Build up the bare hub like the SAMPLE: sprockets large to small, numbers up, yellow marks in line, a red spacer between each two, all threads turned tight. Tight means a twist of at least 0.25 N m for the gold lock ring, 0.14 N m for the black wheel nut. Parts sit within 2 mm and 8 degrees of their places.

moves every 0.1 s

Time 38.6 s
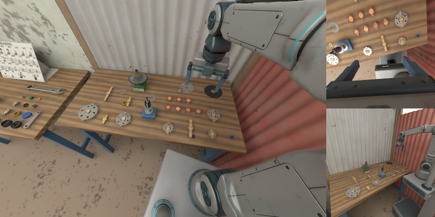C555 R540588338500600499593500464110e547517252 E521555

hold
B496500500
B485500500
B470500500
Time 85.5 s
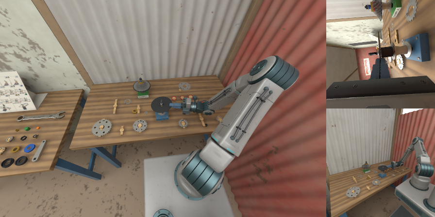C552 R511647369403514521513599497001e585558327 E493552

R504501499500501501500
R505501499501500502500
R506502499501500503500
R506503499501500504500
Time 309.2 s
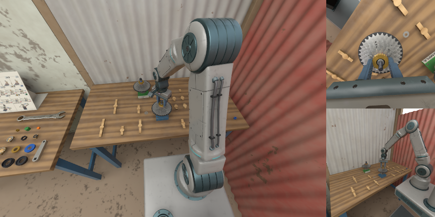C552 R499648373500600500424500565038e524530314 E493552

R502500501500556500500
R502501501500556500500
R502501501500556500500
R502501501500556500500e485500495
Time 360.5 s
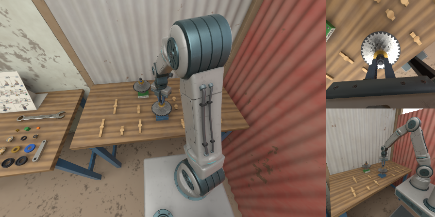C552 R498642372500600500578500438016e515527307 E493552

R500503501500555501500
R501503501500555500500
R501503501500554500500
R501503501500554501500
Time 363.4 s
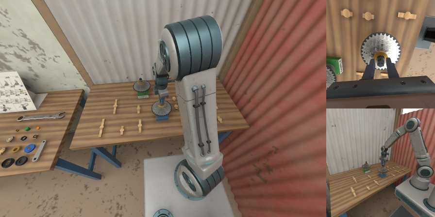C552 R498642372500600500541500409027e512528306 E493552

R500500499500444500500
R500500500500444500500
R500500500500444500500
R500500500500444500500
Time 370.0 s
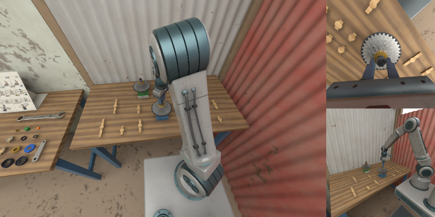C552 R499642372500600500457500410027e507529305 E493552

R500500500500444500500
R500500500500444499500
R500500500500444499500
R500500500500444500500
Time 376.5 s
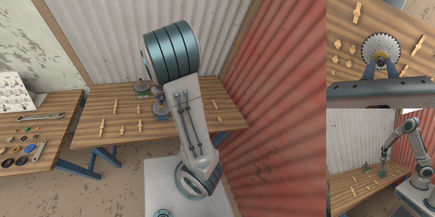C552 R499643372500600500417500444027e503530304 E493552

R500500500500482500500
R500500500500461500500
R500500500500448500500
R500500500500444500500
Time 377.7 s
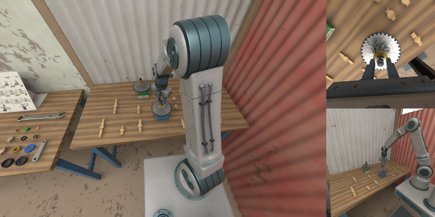C552 R498643372500600500589500455027e516528308 E493552

R500499500500443499500
R500500500500443500500
R501500500500444500500
R501500500500444500500
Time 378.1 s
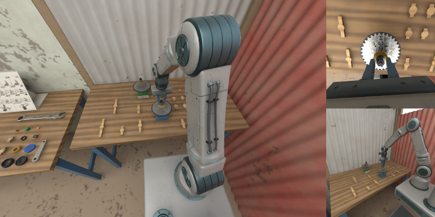C552 R499643372500600500594500533027e521528309 E493552

R500500500500444499500
R500500500500444499500
R500500500500444500500
R500500500500444500500
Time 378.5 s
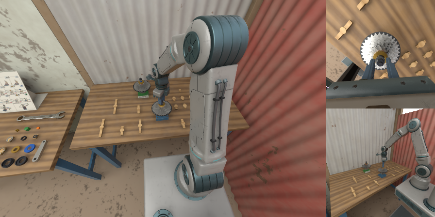C552 R499643372500600500541500591027e525528311 E493552

R500500500500444500500
R500500500500444500500
R500500500500444500500
R500499500501444500500
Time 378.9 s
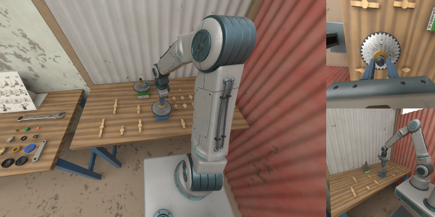C552 R499643372500600500463500593027e530528313 E493552

R500499500501444500500
R500500499500446500500
R500500500500462500500
R500500500500483500500
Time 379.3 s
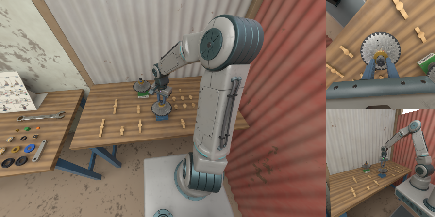C552 R499643372500600500411500546027e534529314 E493552

hold
hold
R500500501500501500473
hold
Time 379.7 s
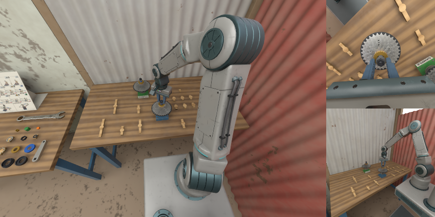C552 R499643372500600500410500543019e534529314 E493552

R500500500
hold
R500500500500501500500
R500500500500518500500
R500500500500540500500
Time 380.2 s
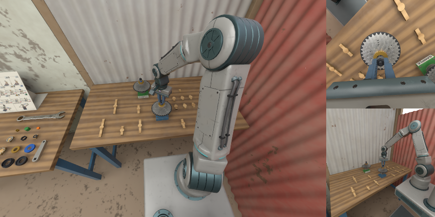C552 R498643372500600500414500551016e534529314 E493552

R500500500500553500500
R500500500500556500500
R500500500500557500500
R500501500500557500500
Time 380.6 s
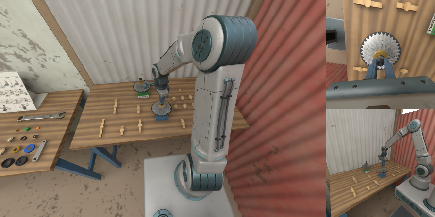C552 R498643372500600500475500597016e529528312 E493552

R500501500500557501500
R500501500500557501500
R500501500500557501500
R501501500500557500500
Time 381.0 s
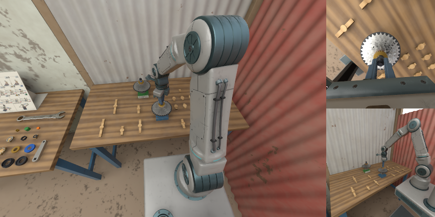C552 R498643372500600500554499584016e524528310 E493552

R501501500499557501500
R501501500500557501500
R501501500500557500500
R501501500500557500500
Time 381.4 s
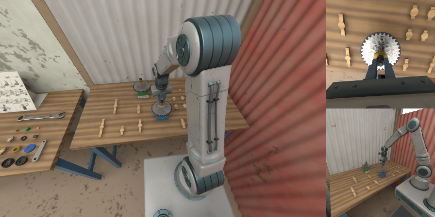C552 R498643372500600500598500518016e520528309 E493552

R501501500500556500500
R501501500500556500500
R501501500500557501500
R501501500500557501500
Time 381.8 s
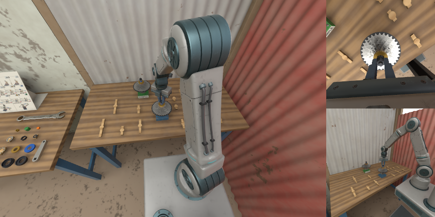C552 R499643372500600500581500441016e516528308 E493552

R501501500500557500500
R501501500500557500500
R501501500500557500500
R501501500500557500500
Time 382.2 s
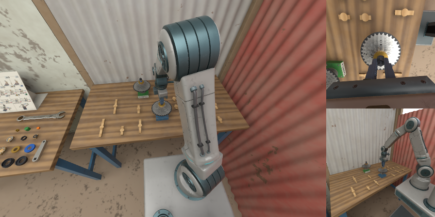C552 R499643372500600500513500401016e511528306 E493552

R501501500500557501500
R501501500500557501500
R501501500500557500500
R501501500500555500500
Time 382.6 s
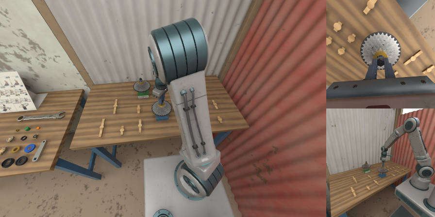C552 R498643372500600500436500423016e506529305 E493552

R501501500500538500500
R501501500500517500500
hold
hold
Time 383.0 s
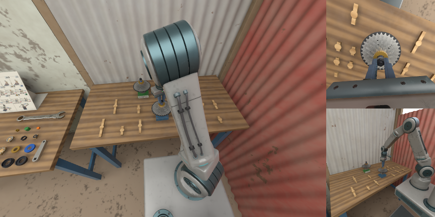C552 R498643372500600500414500450016e503530304 E493552

R501501500500499500511
hold
R500500500500498500500
R500500500500482500500
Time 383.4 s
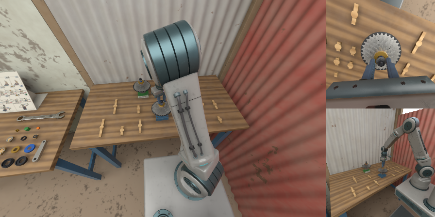C552 R499643372500600500414500449027e503530304 E493552

R500500500500460500500
R500500500500447500500
R500500500500444500500
R500500500500444499500
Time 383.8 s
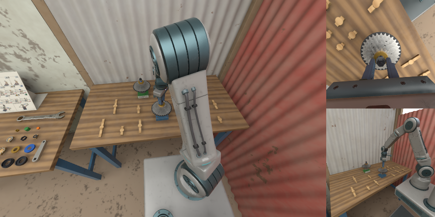C552 R498643372500600500464500407027e508529306 E493552

R500500500500444499500
R500500500500444500500
R500500500500444500500
R501500500500444500500
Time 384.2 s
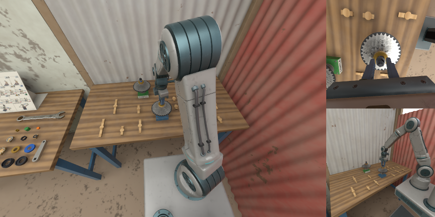C552 R499643372501600500542500409027e513528307 E493552

R500500500500444500500
R500500500500444500500
R500500500500444500500
R500499500500444500500
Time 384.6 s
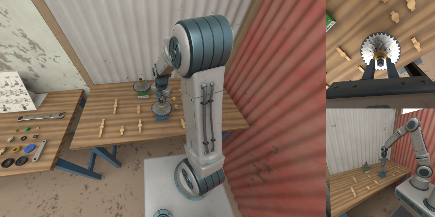C552 R499643372500600500595500467027e517528308 E493552

R500499500500444499500
R500500500500444499500
R500500500500444500500
R500500500500444500500
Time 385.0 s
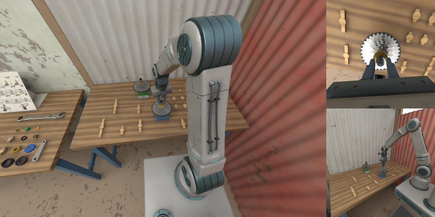C552 R499643372500600500589500546027e522528310 E493552

R500500499500444500500
R500500499500444499500
R500500500500444499500
R500500501500444500500
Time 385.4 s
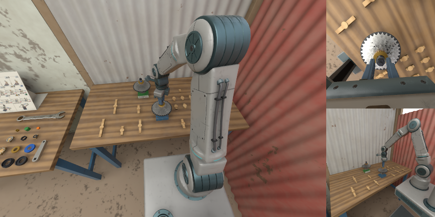C552 R498643372501600500529500596027e526528311 E493552

R500500500500444500500
R501500500500444500500
R500500500500444500500
R500500500500444500500
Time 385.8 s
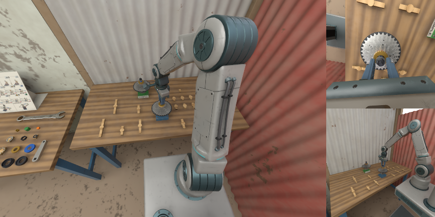C552 R499643372500600500451500587027e531529313 E493552

R500500500501445500500
R500500500501462500500
R500499500500483500500
hold
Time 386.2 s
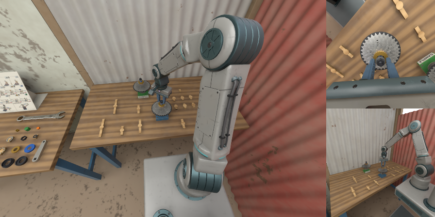C552 R498643372500600500413500549027e534529314 E493552

hold
R500500500500501500473
hold
hold
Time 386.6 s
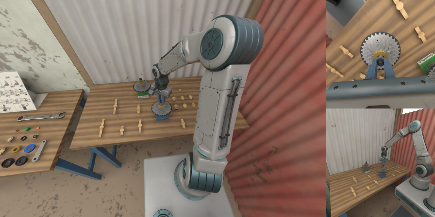C552 R498643372500600500413500549016e534529314 E493552

hold
R500500500500501500500
R500500500500518500500
R500501500500539500500
R500501500500552500500
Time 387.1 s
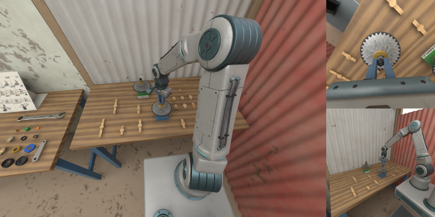C552 R498643372500600500429500570016e532529314 E493552

R500501500500555500500
R500501500500556500500
R500501500500556500500
R500501500500556501500
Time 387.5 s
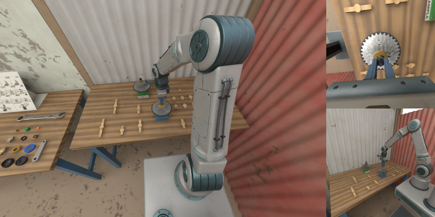C552 R498643372501600500500500600016e527528312 E493552

R500501500500556501500
R500501500500556501500
R500501500500556500500
R500501500500555500500
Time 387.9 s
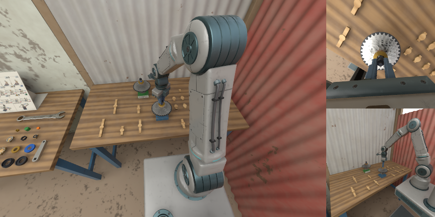C552 R498643372500600500572499569016e523528310 E493552

R501501500500555501500
R501501500500556501500
R501501500500556501500
R501501500500556500500
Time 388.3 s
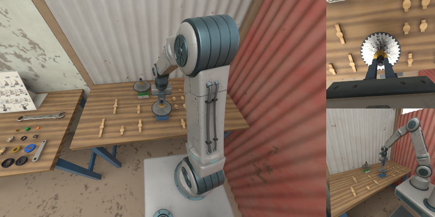C552 R499643372500600500600500497016e519528309 E493552

R501501500500556500500
R501501500500556501500
R501501500500556501500
R501501500500556501500
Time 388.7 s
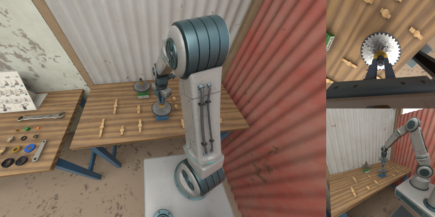C552 R499643372500600500568500426016e515528307 E493552

R501501500500555500500
R500500500500484500500
hold
hold
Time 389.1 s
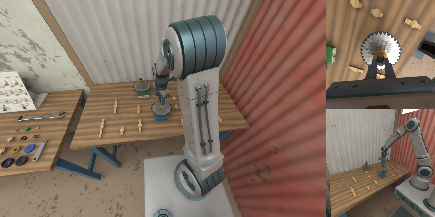C552 R498643372500600500560500420017e514528307 E493552

hold
hold
R501500500500504500500
R501500500500510500500
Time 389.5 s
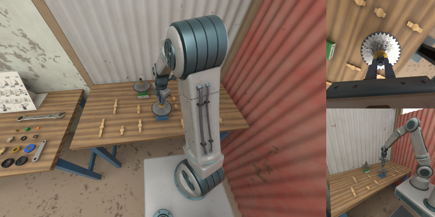C552 R498643372500600500562500421016e514528307 E493552

R501500500500513500500
R501500500500513500500
R501500500500513500500
R500500500500513500500
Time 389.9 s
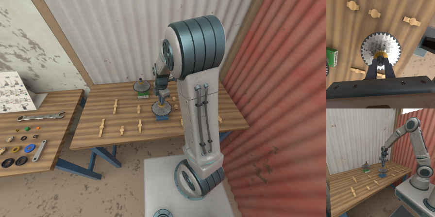C552 R499643372500600500547500412016e514528307 E493552

R500500500500509500500
hold
hold
R500500500500501500513
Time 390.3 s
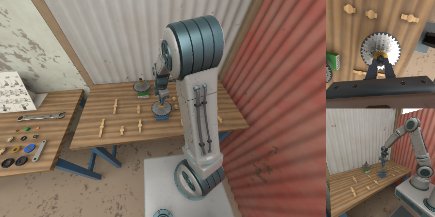C552 R498643372500600500541500409016e513528307 E493552

hold
hold
hold
R500498500
R500487500
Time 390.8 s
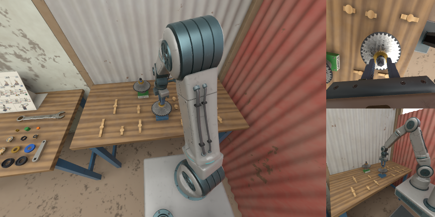C552 R498643372500600500540500408029e513528307 E493552

R500475500
R501464499
R500459500
R500462500
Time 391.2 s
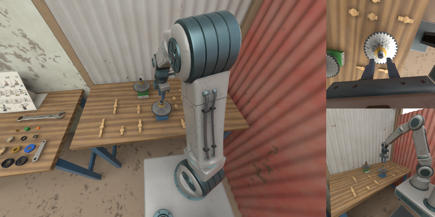C552 R499629372500600500540500408029e516525300 E493552

R500469500
R500482500
hold
hold
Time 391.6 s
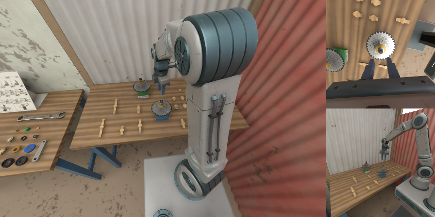C552 R498621372500600500540500408029e518523297 E493552

hold
hold
hold
hold
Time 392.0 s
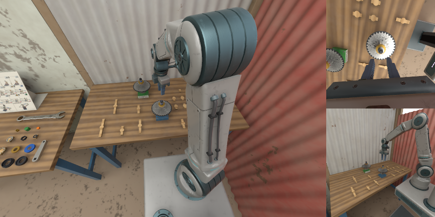C552 R498621372500600500540500408029e518523297 E493552

hold
hold
hold
hold
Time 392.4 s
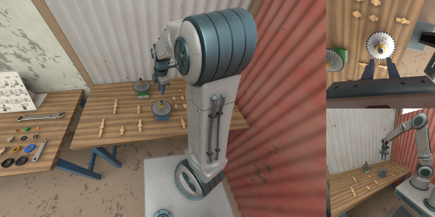C552 R498621372500600500540500408029e518523297 E493552

done
